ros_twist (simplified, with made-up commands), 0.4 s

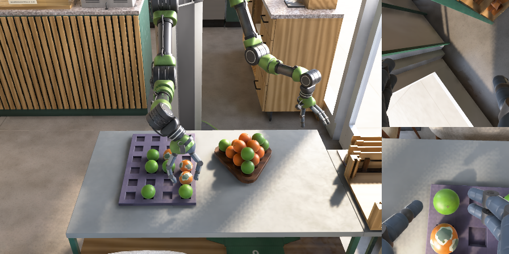R 720 -604 857, 43 -25 -87, -50 -86 0, 61, tips 0 -40 145, 12 38 147, -12 38 147. L 687 221 704, 57 0 -82, -82 0 -57, 126, tips 0 75 145, 12 -74 147, -12 -74 147. Camera 1500 -1181 1781, -64 50 -59, 62 79 -1

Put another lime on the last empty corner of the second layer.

right_twist: {linear: {x: 0.004, y: 0.002, z: -0.101}, angular: {x: 0.00, y: 0.00, z: 0.00}}
right_gripper: {position: 0.061}
right_thumb: {thumb_x: 0.000, thumb_y: 0.000, thumb_z: 0.000}
right_index: {index_x: 0.000, index_y: 0.000, index_z: 0.000}
right_middle: {middle_x: 0.000, middle_y: 0.000, middle_z: 0.000}
left_twist: {linear: {x: 0.000, y: 0.000, z: 0.000}, angular: {x: 0.00, y: 0.00, z: 0.00}}
left_gripper: {position: 0.126}
left_thumb: {thumb_x: 0.000, thumb_y: 0.000, thumb_z: 0.000}
left_index: {index_x: 0.000, index_y: 0.000, index_z: 0.000}
left_middle: {middle_x: 0.000, middle_y: 0.000, middle_z: 0.000}
